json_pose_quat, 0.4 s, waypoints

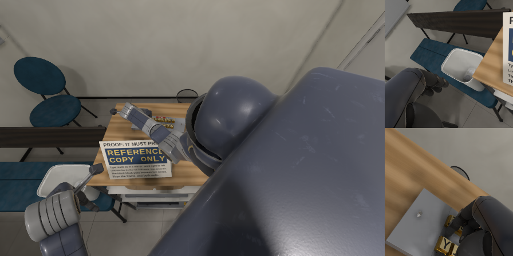R 588 -434 37, 0 6 -100, 38 -92 -6, 15, tips 15 26 124, 15 67 125, 7 44 68, -10 42 60, -21 41 54. L 429 4 230, 0 0 -100, -100 0 0, 96, tips 15 12 123, 21 -106 124, 4 -106 125, -13 -107 122, -28 -104 102. Base. Head -62 54. Camera 68 -66 772, 27 -52 -81, -88 -47 0
{"right": {"position": [0.588, -0.434, 0.037], "rotation": [0.029, -0.981, -0.194, -0.004], "gripper": 0.015, "thumb": [0.015, 0.026, 0.124], "index": [0.015, 0.067, 0.125], "middle": [0.007, 0.044, 0.068], "ring": [-0.010, 0.042, 0.060], "little": [-0.021, 0.041, 0.054]}, "left": {"position": [0.429, 0.004, 0.230], "rotation": [0.000, 0.707, -0.707, -0.001], "gripper": 0.096, "thumb": [0.015, 0.012, 0.123], "index": [0.021, -0.106, 0.124], "middle": [0.004, -0.106, 0.125], "ring": [-0.013, -0.107, 0.122], "little": [-0.028, -0.104, 0.102]}, "base": [0.000, 0.000, 0.000], "head": [-1.083, 0.943]}

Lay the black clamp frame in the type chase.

{"right": {"position": [0.589, -0.434, 0.064], "gripper": 0.016, "index": [0.015, 0.069, 0.125], "middle": [0.007, 0.044, 0.070], "ring": [-0.010, 0.040, 0.064], "little": [-0.021, 0.039, 0.058]}, "left": {"rotation": [0.001, 0.707, -0.707, -0.002]}, "head": [-1.081, 0.942]}
